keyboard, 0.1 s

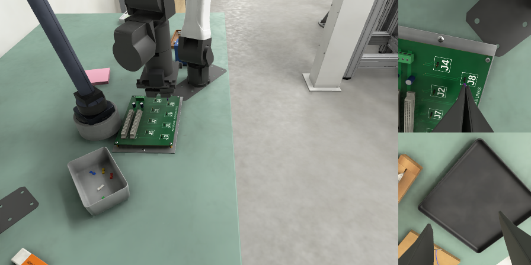R -137 319 -6, -3 100 -2, 65 3 76, 75. L -88 387 540, -1 100 1, 100 1 -5, 1. Camera 438, -2 70 72, 100 2 0

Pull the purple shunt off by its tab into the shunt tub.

L> a1 r8 s2 x1
